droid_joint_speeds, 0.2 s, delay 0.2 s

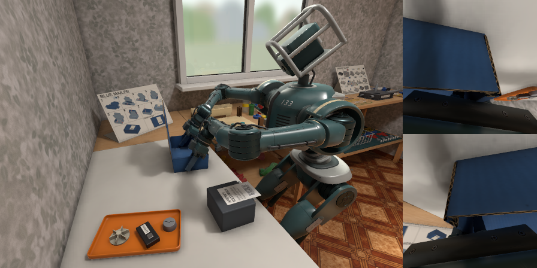R joints 88 55 -97 118 49 -71 64, 520 -223 31, 60 -5 -80, -9 99 -13, 14. L joints 91 11 -101 99 56 -88 93, 504 5 22, 55 14 -82, -6 99 13, 18. Torso joints 251. Base. Camera 537 751 495, -12 -91 -40, -99 14 -3

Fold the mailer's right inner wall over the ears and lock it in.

[-0.08, -0.01, -0.03, -0.04, -0.09, 0.06, 0.03, 0.89, 0.00, 0.00, 0.00, -0.01, 0.00, 0.00, -0.01, 0.84, -0.001, 0.000, 0.000, 0.00]
